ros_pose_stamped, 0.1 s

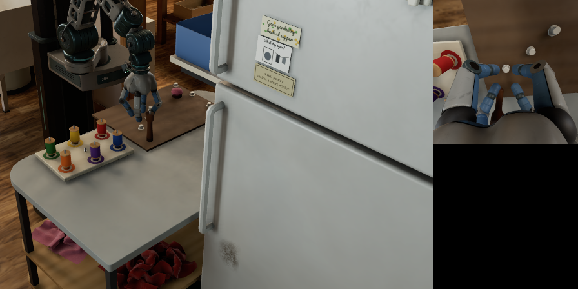R 527 -111 72, 0 0 -100, 76 65 0, 41, tips 0 -30 157, 31 0 158, 0 30 157, -31 0 158. Camera 1808 -1103 988, -57 62 -54, 70 71 7
pose: {position: {x: 0.5266, y: -0.1105, z: 0.0723}, orientation: {x: 0.416, y: 0.909, z: -0.001, w: 0.001}}
gripper: {position: 0.0415}
thumb: {thumb_x: 0.0000, thumb_y: -0.0300, thumb_z: 0.1571}
index: {index_x: 0.0305, index_y: 0.0000, index_z: 0.1577}
middle: {middle_x: 0.0000, middle_y: 0.0305, middle_z: 0.1575}
ring: {ring_x: -0.0307, ring_y: 0.0000, ring_z: 0.1577}

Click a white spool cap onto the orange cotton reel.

pose: {position: {x: 0.5266, y: -0.1105, z: 0.0492}, orientation: {x: 0.416, y: 0.910, z: -0.001, w: 0.001}}
gripper: {position: 0.0417}
thumb: {thumb_x: 0.0000, thumb_y: -0.0297, thumb_z: 0.1579}
index: {index_x: 0.0304, index_y: 0.0000, index_z: 0.1578}
middle: {middle_x: 0.0000, middle_y: 0.0315, middle_z: 0.1567}
ring: {ring_x: -0.0306, ring_y: 0.0000, ring_z: 0.1580}
